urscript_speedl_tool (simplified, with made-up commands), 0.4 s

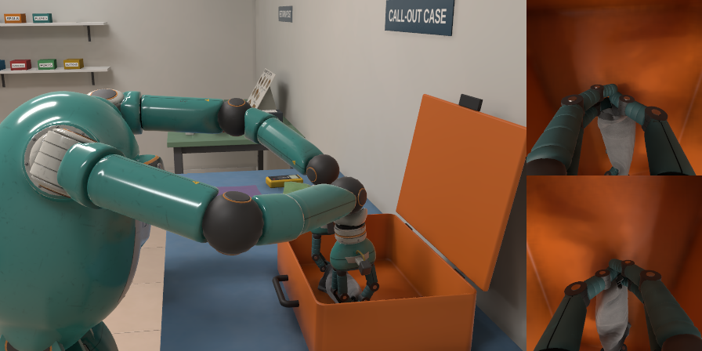R 185 566 1048, 13 99 1, -96 13 -23, 0, tips 0 -3 146, 12 1 147, -12 9 147. L 159 570 1241, 13 99 2, 99 -13 1, 0, tips 0 2 142, 12 -3 145, -12 -9 146. Base. Camera 1419, 0 27 96, 100 1 0

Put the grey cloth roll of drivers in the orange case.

right: speedl(in_tool([-0.003, 0.034, 0.005, -0.15, 0.00, 0.00]), a=5)
right: rq_move(255)
right: set_thumb([0.000, 0.000, 0.000])
right: set_index([0.000, 0.000, 0.000])
right: set_middle([0.000, 0.000, 0.000])
left: speedl(in_tool([-0.006, -0.034, 0.006, 0.13, -0.01, 0.00]), a=5)
left: rq_move(255)
left: set_thumb([0.000, 0.000, 0.000])
left: set_index([0.000, 0.000, 0.000])
left: set_middle([0.000, 0.000, 0.000])
set_base([0.000, 0.000, 0.000])
